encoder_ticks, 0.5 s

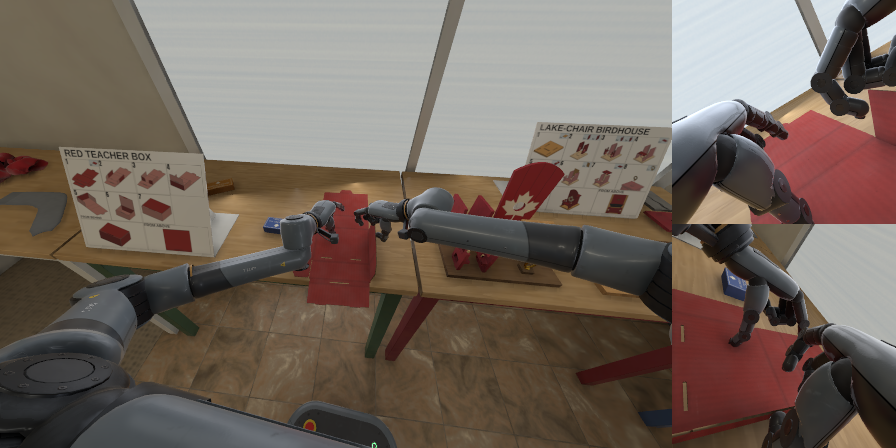R joints 73 52 -88 100 76 -20 14, 609 7 54, 6 21 -98, 55 81 21, 27, tips 17 17 107, 27 78 109, 6 44 75, -13 40 67. L joints 29 51 -55 103 -7 -40 86, 641 122 35, 40 -22 -89, -91 4 -42, 67, tips 18 12 120, 28 -99 125, 6 -44 75, -13 -40 67. Torso joints 607. Base. Head 11 46. Camera 128 17 564, 68 14 -72, 20 -98 0
2880,2642,1048,3186,2908,1815,2208,27,17,17,107,27,78,109,6,44,75,-13,40,67,2378,2628,1418,3224,1965,1593,3024,67,18,12,120,28,-99,125,6,-44,75,-13,-40,67,607,0,0,2048,2178,2569

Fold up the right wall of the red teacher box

2615,2534,1256,3167,2415,1756,2640,29,18,14,107,27,78,109,6,44,75,-13,40,67,2369,2616,1422,3213,1942,1597,3035,67,20,12,120,28,-99,125,6,-44,75,-13,-40,66,607,0,0,2048,2179,2569
